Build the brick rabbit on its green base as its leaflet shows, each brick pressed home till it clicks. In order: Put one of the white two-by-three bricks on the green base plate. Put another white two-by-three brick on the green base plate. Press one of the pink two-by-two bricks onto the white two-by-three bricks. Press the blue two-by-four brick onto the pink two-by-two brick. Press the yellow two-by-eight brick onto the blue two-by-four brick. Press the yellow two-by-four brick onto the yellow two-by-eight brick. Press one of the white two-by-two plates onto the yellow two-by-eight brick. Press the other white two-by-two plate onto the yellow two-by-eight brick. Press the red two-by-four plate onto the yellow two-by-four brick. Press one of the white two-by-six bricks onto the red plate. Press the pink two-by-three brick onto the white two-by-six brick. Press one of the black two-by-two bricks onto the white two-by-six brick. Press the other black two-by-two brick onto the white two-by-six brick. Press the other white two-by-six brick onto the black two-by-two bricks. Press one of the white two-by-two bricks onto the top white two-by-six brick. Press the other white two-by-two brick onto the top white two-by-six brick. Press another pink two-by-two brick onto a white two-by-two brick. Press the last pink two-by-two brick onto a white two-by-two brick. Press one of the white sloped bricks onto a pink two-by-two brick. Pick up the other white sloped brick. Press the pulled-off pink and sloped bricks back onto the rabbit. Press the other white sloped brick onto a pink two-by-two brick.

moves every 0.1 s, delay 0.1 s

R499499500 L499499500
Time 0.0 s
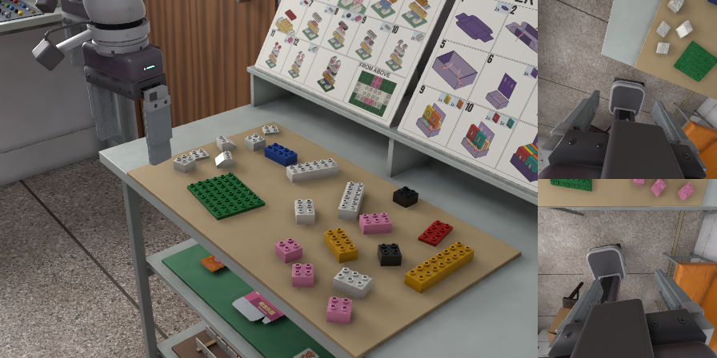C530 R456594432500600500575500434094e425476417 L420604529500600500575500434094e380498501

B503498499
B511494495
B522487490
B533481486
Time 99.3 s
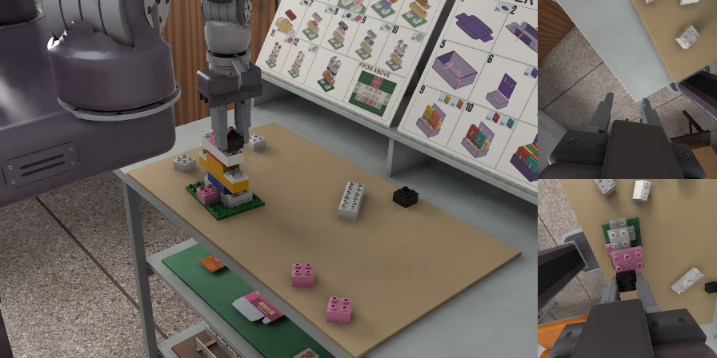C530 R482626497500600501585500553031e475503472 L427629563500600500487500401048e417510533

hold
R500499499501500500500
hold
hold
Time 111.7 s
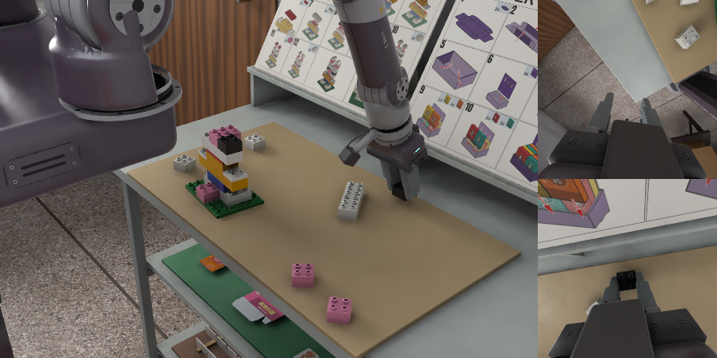C530 R557649498526594521562500422031e514537461 L427629563500600500487500401048e417510533

R467464499492500507500
R459467499495500505500
R455471500498500502500
R453474501500501499500
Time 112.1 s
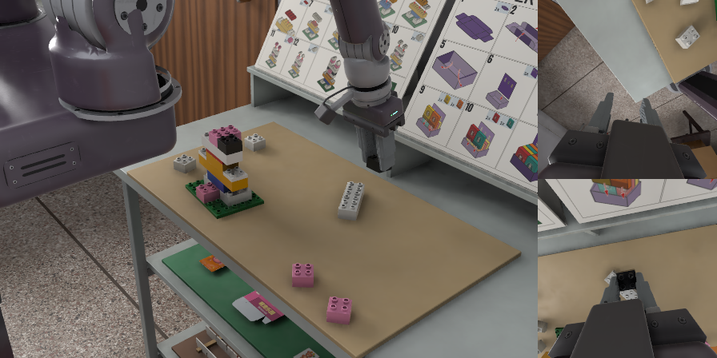C530 R543635498518598512562498422031e508522463 L427629563500600500487500401048e417510533

R452477500499509500500
R452478499499519502500
R452477499500526501500
R453477500501530500500
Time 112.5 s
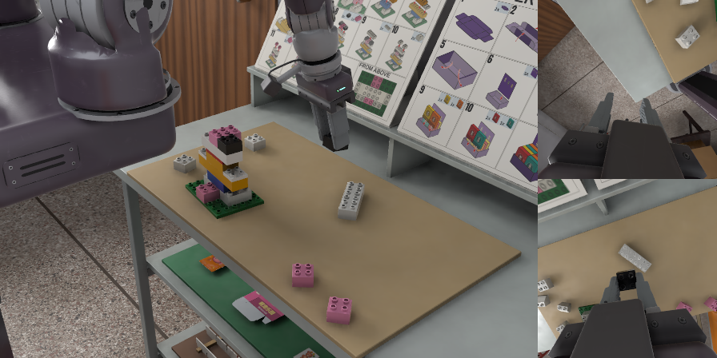C530 R524625499521597508547497412031e494510463 L427629563500600500487500401048e417510533

R454478503503531500500
R455478506504531500500
R456478509501531501500
R456477512499531502500
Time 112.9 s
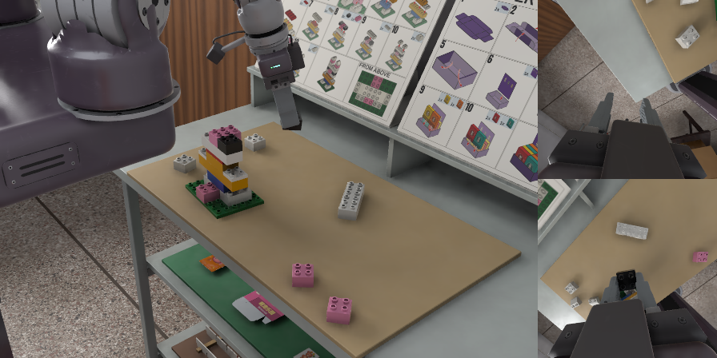C530 R505615501525597503504501400031e478503461 L427629563500600500487500401048e417510533

R457477515498531501500
R457479517498532500500
R456483518497532499500
R457490518497531498500
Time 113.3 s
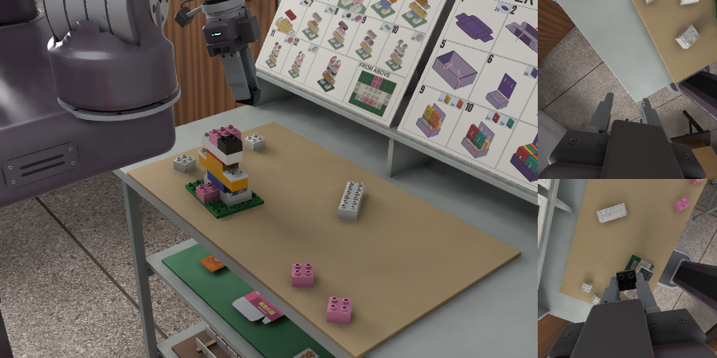C530 R486606508522597489460499408031e467501464 L427629563500600500487500401048e417510533

R464510515497531497500
R473529511497530496500
R485538505498527496500
R494538500499523496500
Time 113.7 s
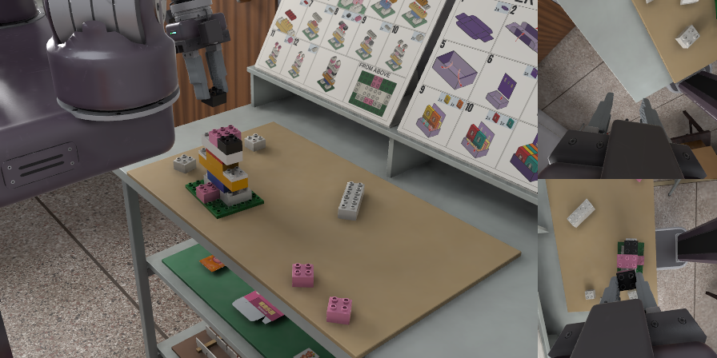C530 R472612514520595475425498434031e460510474 L427629563500600500487500401048e417510533

R498530498500514497500
R499521498
R499511498
Re500496511
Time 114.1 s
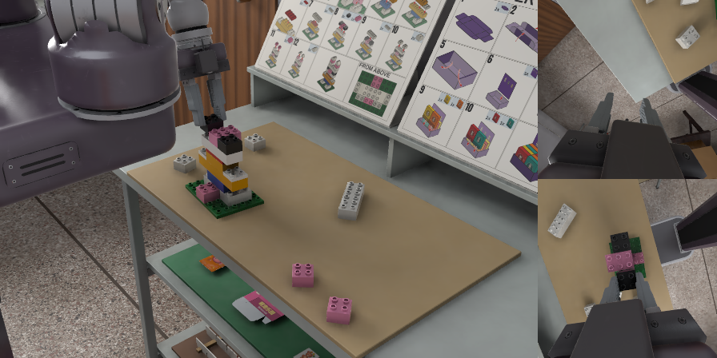C530 R472624513518594471415500448031e460520481 L427629563500600500487500401048e417510533

hold
hold
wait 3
R501500498
R502502498
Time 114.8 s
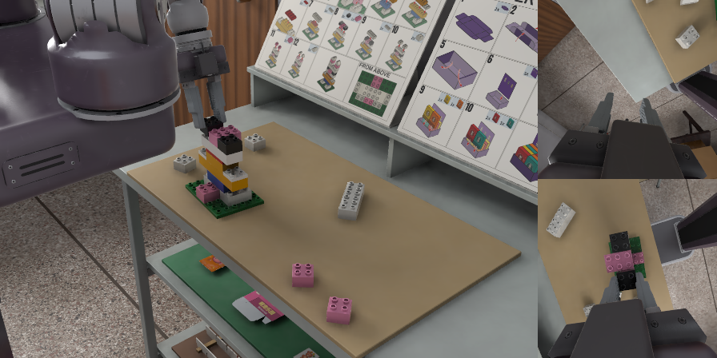C530 R472625513518594471415501448031e460521481 L427629563500600500487500401048e417510533

R502503498
R500502499
R499501499
R498501499
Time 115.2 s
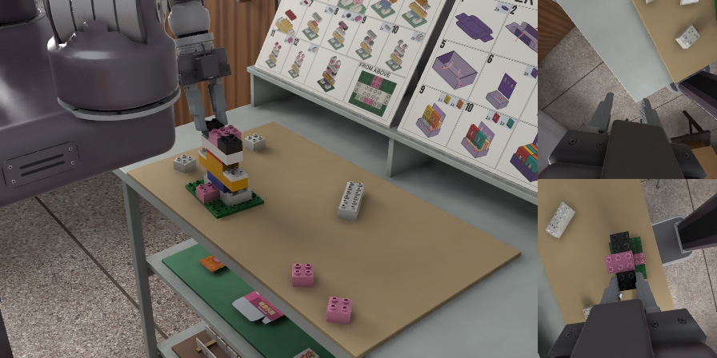C530 R472626513518594471415501448031e460522481 L427629563500600500487500401048e417510533

R499500498
R500500498500500501500
R501500499
R502500499
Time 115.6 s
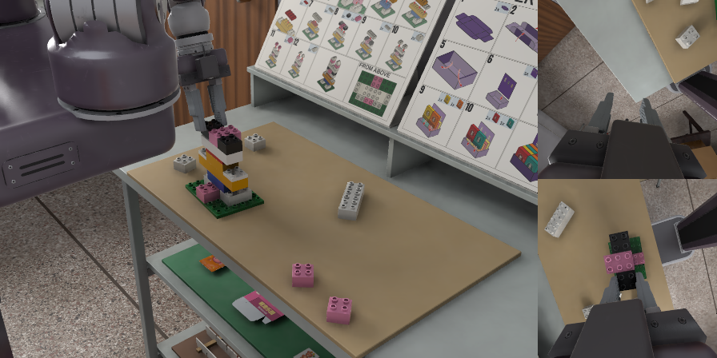C530 R472626513518594471415500448031e460522481 L427629563500600500487500401048e417510533

R501504499
R500507498
R500508497
R500507497
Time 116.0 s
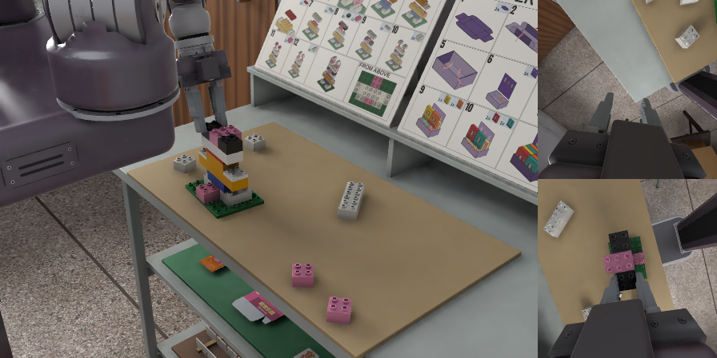C530 R472627513518594471415500448031e460523481 L427629563500600500487500401048e417510533

R500504498
R500502498
R500501498
L500499499
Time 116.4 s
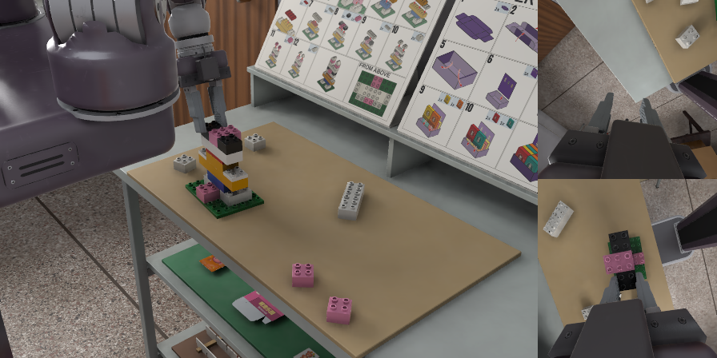C530 R472627513518594471415500448031e460523481 L427629563500600500487500401048e417510533

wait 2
R501501498500500500518
hold
Re499494506
Re499494506 Le500500499
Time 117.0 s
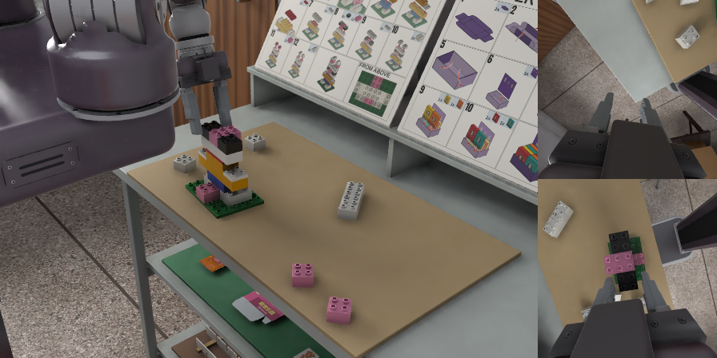C530 R472627513518594470415499448049e460523481 L427629563500600500487500401048e417510533

R499494499
R500487498501500500500
R504477497502503500500
R510468496504508499500
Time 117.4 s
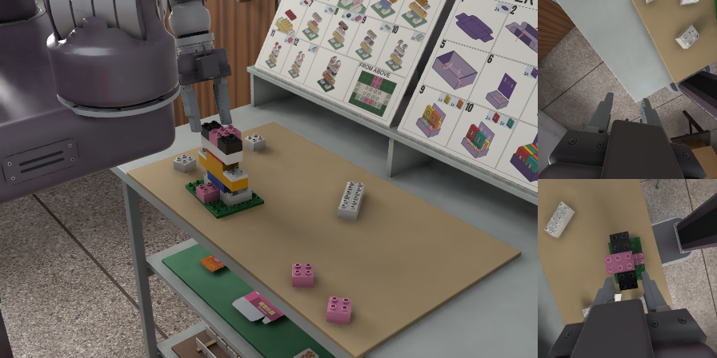C530 R472625513518594471415500448049e460520482 L427629563500600500487500401048e417510533

R521471493506511499500
R534483489507513500500
R543498486507514500500
R545509486507514500500
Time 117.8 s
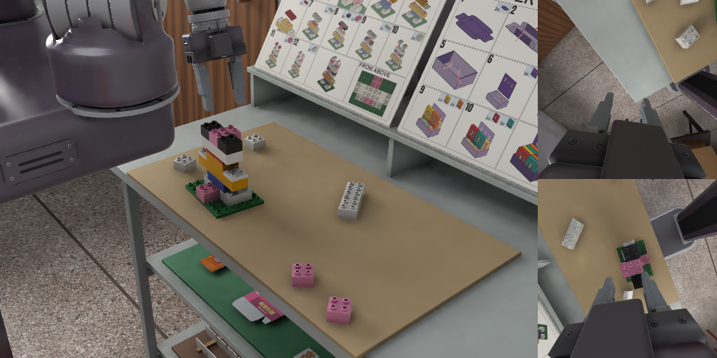C530 R481615511514596477408504461049e467509477 L427629563500600500487500401048e417510533

R544516486507514500500
R544517486507515500500
R544517486507515500500
R544517486507514500500
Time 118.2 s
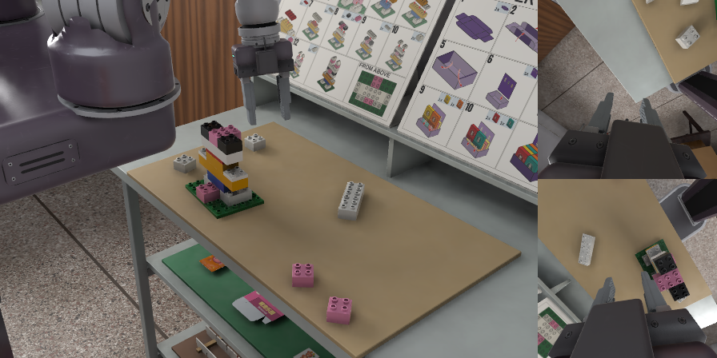C530 R500620506509598484402506482049e480510473 L427629563500600500487500401048e417510533

R544518486506514500500
R544519486506515501500
R543522488506515501500
R539527488506515502500
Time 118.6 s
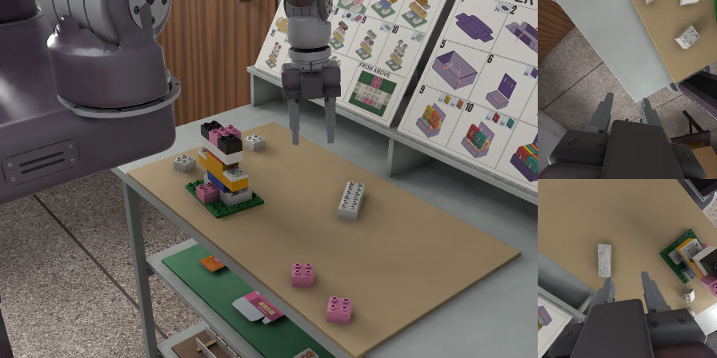C530 R519628500504600491400505504049e494516469 L427629563500600500487500401048e417510533

R532531490506513502500
R522533493505511501500
R513530496504508500500
R506524498502504500500
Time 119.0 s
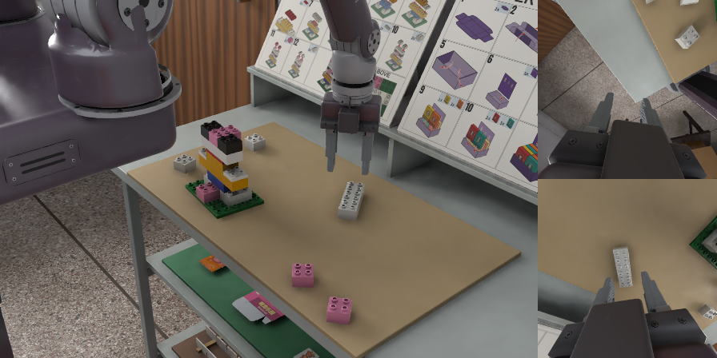C530 R533641497500600498403500523049e505528465 L427629563500600500487500401048e416510533

R501515499
hold
R499501499
R500500499
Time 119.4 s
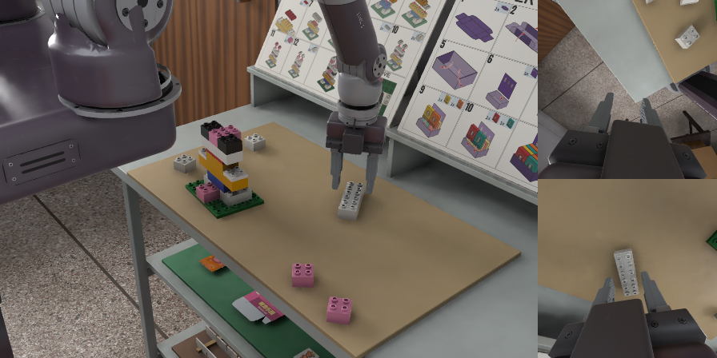C530 R535648496499600500404499527049e507534465 L427629563500600500487500401048e416510533

hold
hold
hold
hold
R499503499
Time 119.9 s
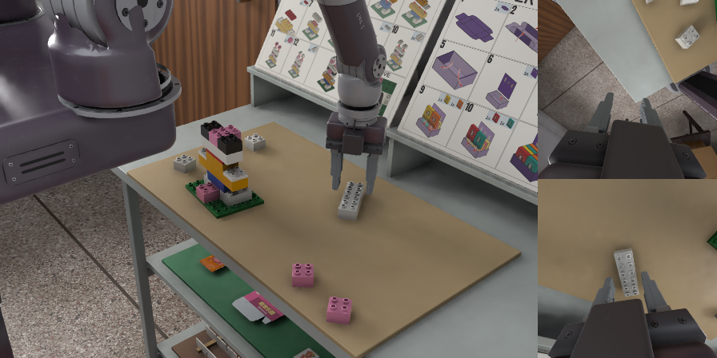C530 R535648496500600500404500527049e507534465 L427629563500600500487500401048e417510533

R499508499
R500512500
R500514500
R500511499
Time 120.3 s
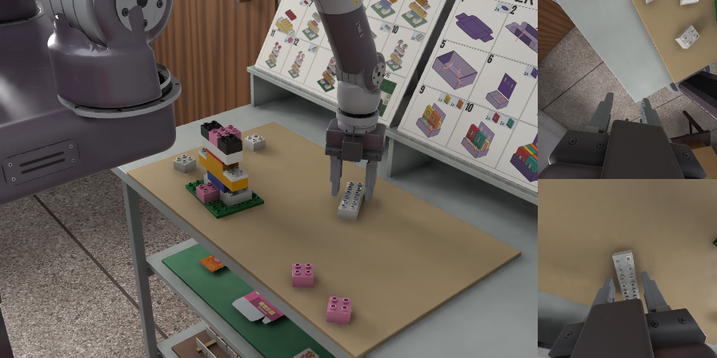C530 R535652497499600500404500527049e507537466 L427629563500600500487500401048e417510533

R500507498
hold
hold
hold
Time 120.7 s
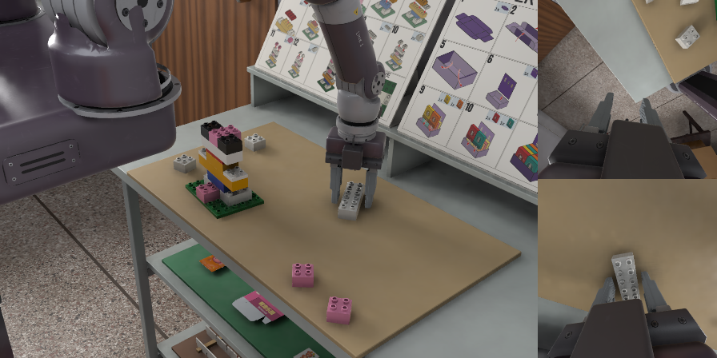C530 R535655496500600500404500527049e507541466 L427629563500600500487500401048e417510533

hold
R499499499500500500460
R499499499500500500460
R500499499500500500466
hold
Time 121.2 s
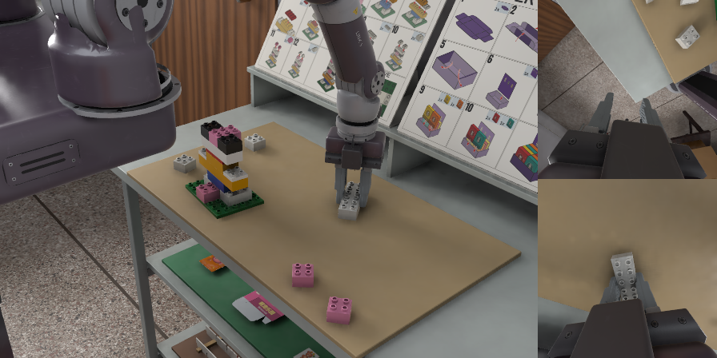C530 R535655496500600500404500527031e507541466 L427629563500600500487500401048e417510533

R500494499
R499485499
R498473500
R497461500
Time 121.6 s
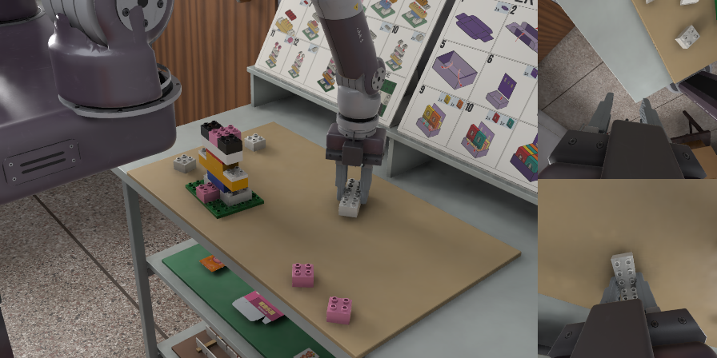C530 R535652497500600500404500527031e507538466 L427629563500600500487500401048e417510533

R490454500500500500500
R479452502
R467458505
R457468507
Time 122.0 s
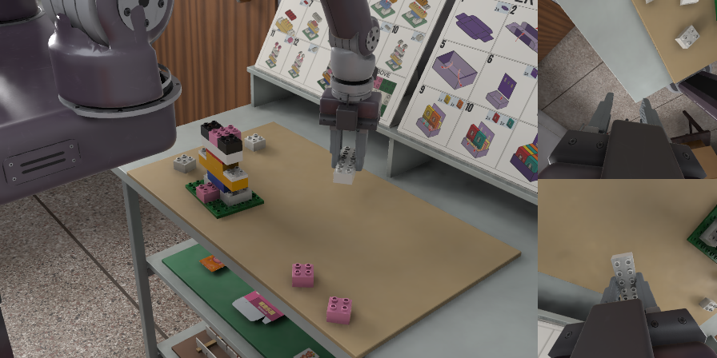C530 R530635497501600501404500527031e503521464 L427629563500600500487500401048e417510533

R451477507499495501500
R450483508499487501500
R451487507500478501500
R452489507500471501500
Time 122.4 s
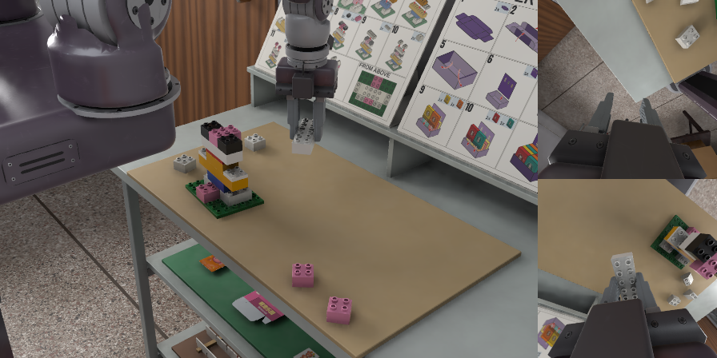C530 R511624501501600500402501519031e491509466 L427629563500600500487500401048e417510533

R453489507500468501500
R454489507500467501500
R456491507500469501500
R460495506500472501500
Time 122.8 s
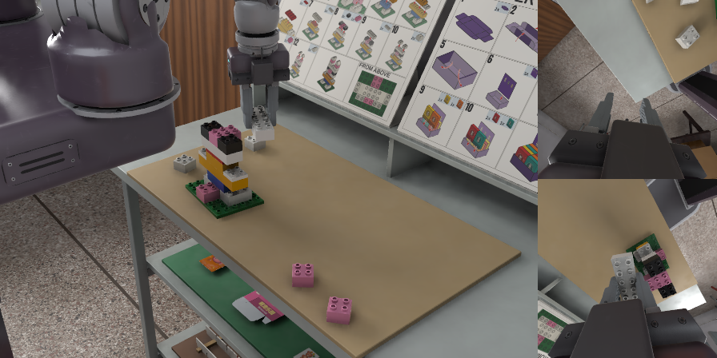C530 R491619504501600500403501475031e478503467 L427629563500600500487500401048e417510533

R468501504500479501500
R478507502
R487508501500497501500
hold
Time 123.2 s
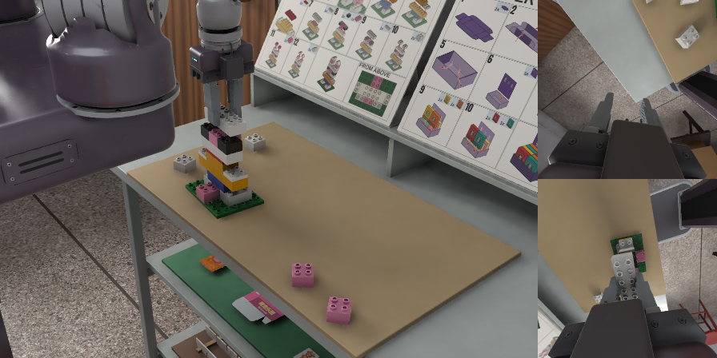C530 R478619506500600500415500448031e470503469 L427629563500600500487500401048e417510533

hold
hold
hold
hold
hold
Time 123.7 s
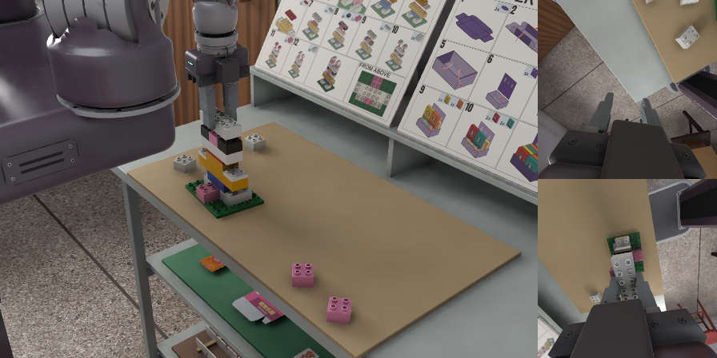C530 R477621506500600500415500447031e470504470 L427629563500600500487500401048e417510533

hold
R500502498
R500505497500500499500
R501504499
hold
R499500500
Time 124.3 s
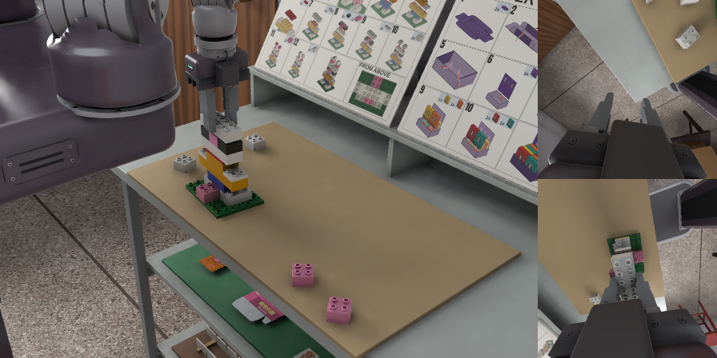C530 R477622506500600500415500447031e470505471 L427629563500600500487500401048e417510533

R498500500
R499500499
R499501497
R499505497
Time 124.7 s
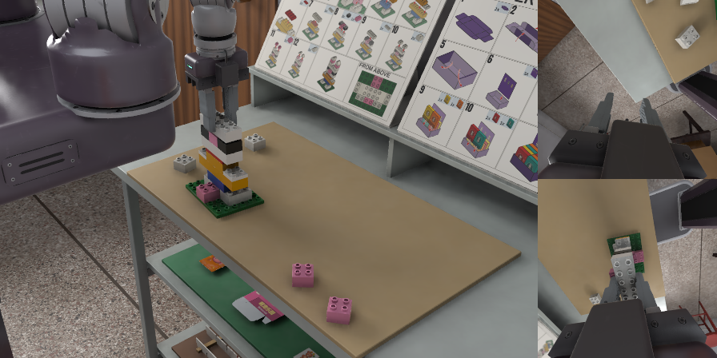C530 R477622506501600500415500447031e469505471 L427629563500600500487500401048e417510533

R499510498
R499513498
R499514498
R499509498
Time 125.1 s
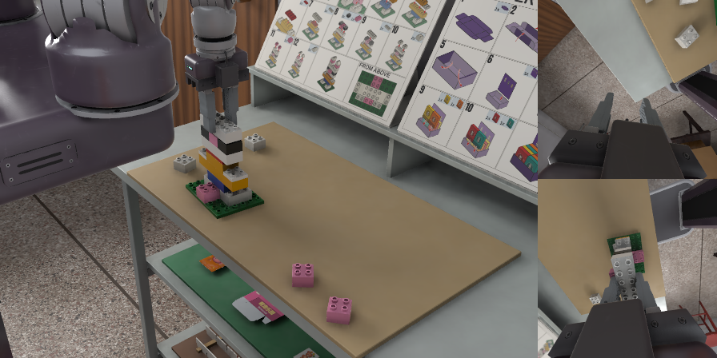C530 R477622506501600500415501447031e470505471 L427629563500600500487500401048e417510533

R500502499
R500501499
hold
hold
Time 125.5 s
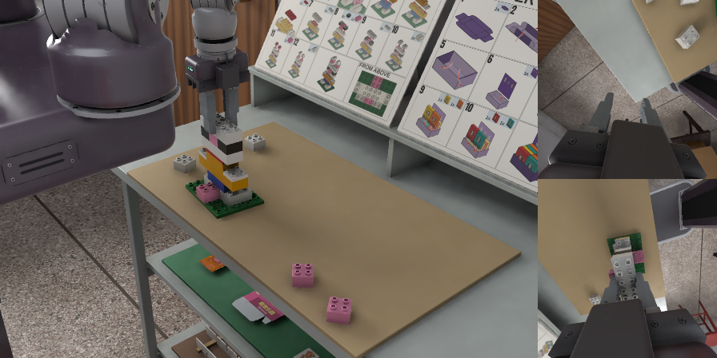C530 R477623506501600500415500447031e470505471 L427629563500600500487500401048e417510533

R499501498500500500518
hold
hold
hold
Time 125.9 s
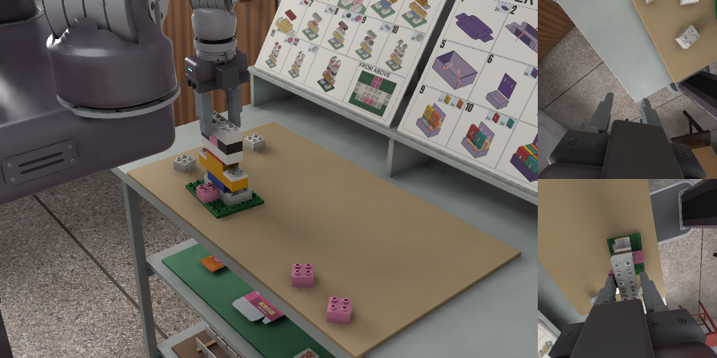C530 R477623506501600500415501447049e470506471 L427629563500600500487500401048e417510533

R500494498 L503500494500502500500
R501486497 L509503487500505500500
R505480489500503500500 L517507479500509500500
R512479477500507500500 L524510472500513500500
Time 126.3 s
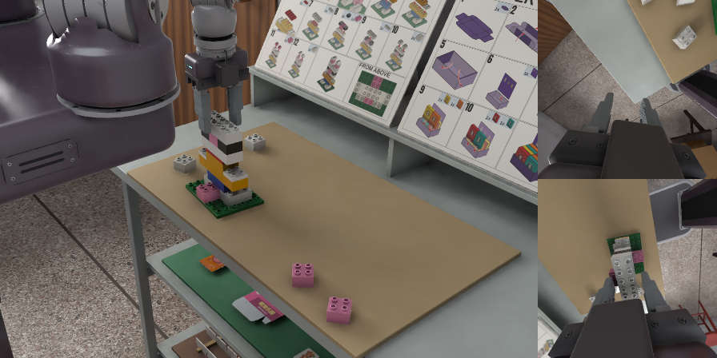C530 R477621506501600500415501447049e470503470 L429630561500600500484500401048e418510532

R518486465500510500500 L528512466500515500500
R522500457500511500500 L530513463501516499500
R524511453498511501500 L531514462500517499500
R523515452496512502500 L531515463500517499500
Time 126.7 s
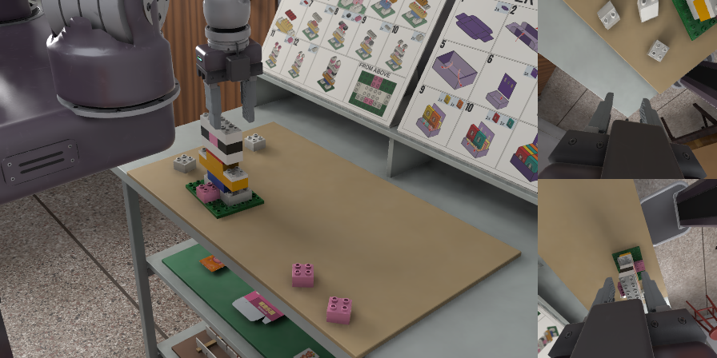C530 R484616493500600501409501459049e474496462 L441635549500600500464500407048e427513527

R523517452494512502500 L529517466500516499500
R523517451493512503500 L525519470500514500500
R522517451492512505500 L518518478499510500500
R521517451493512505500 L511516486
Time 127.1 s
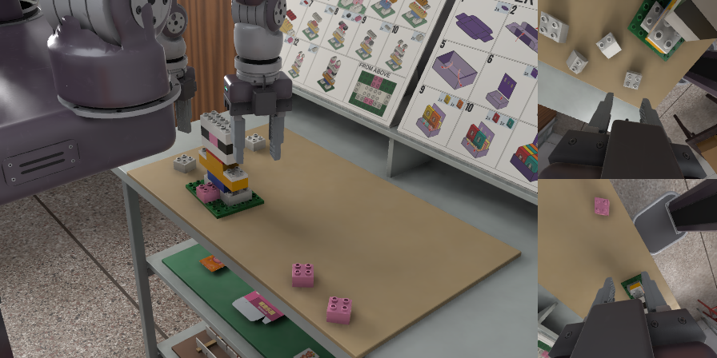C530 R495623474496600494403494475049e485499457 L453643535499600501444500417048e438519520

R522517452495512505500 L505512493
R522517453497512504500 L501505497500500499500
R522518454499512503500
R522518454500512501500 L500499499
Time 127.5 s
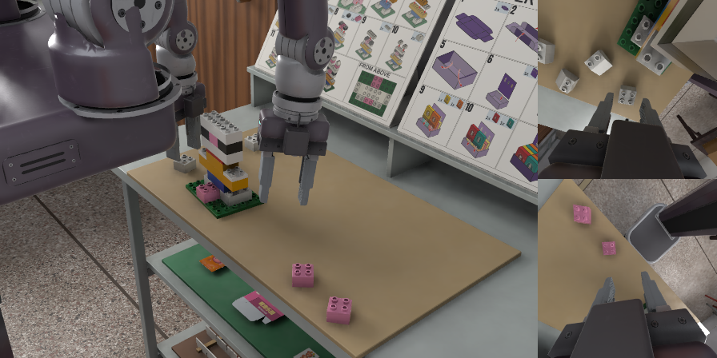C530 R505630454486598489401485493049e500505449 L456648531500600500440500420048e442523519

R523518455502512498500
R525518456504512494500
R524519460504511490500
R522521465504510487500
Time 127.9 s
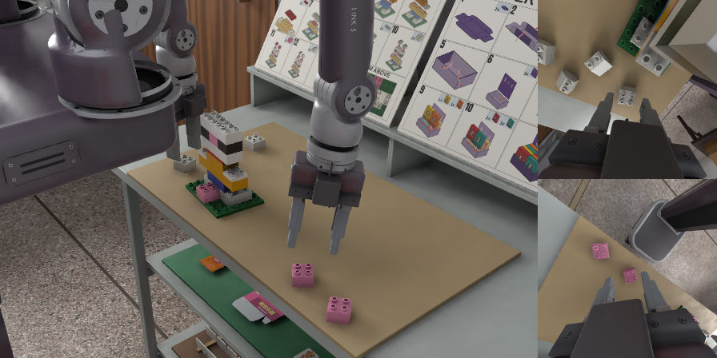C530 R515638435486599495402486511049e513512433 L456648531500600500440500420048e442523519

R516521475503507488500
R510518486
R505512494500501497500
R501505498
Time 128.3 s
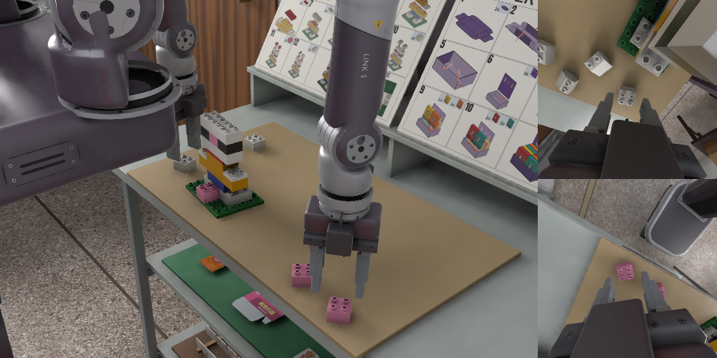C530 R523647423499600500402499520049e518519422 L456648531500600500440500420048e442523519

hold
hold
hold
hold
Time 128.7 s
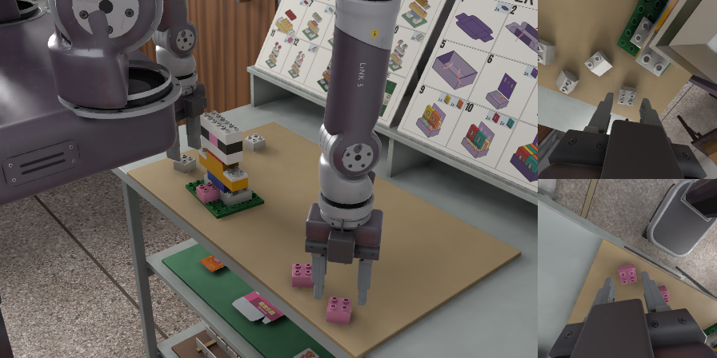C530 R523648423500600500402500521049e518521422 L456648531500600500440500420048e442523519

hold
L498500501
hold
R499499501
